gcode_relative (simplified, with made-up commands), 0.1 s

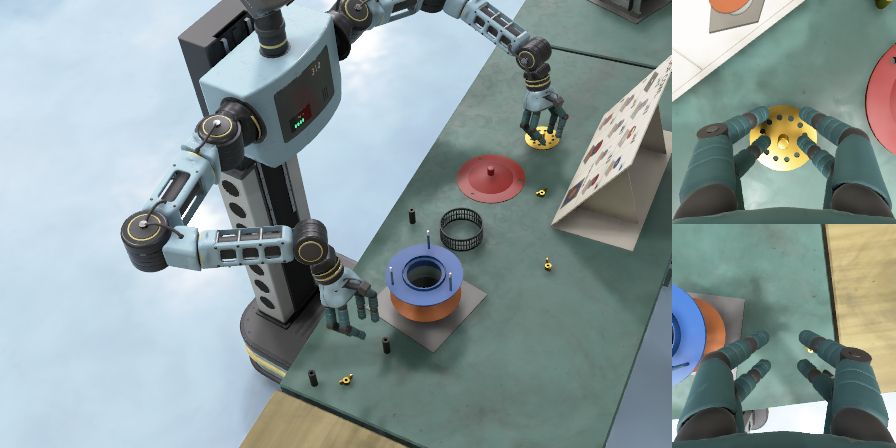R 468 -343 951, 41 -1 -91, -1 -100 0, 30, tips 18 -23 131, 19 23 131, -19 23 131, -19 -23 131. L 502 446 827, 30 -17 -94, -50 -87 0, 30, tips 19 23 131, 19 -23 131, -19 -23 131, -19 23 131. Base. Camera 1097 -1034 2292, -46 49 -74, 81 57 -13

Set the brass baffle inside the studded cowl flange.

T1 G91 G1 X0.0 Y0.0 Z0.0 A0.0 B0.0 C0.0 S30.6
T2 G91 G1 X0.0 Y0.0 Z0.0 A0.0 B0.0 C0.0 S24.0
T2 M100 (thumb) 0.0 -3.6 -0.2
T2 M100 (index) 0.0 4.4 0.2
T2 M100 (middle) 0.0 3.8 0.1
T2 M100 (ring) 0.0 -3.8 0.1
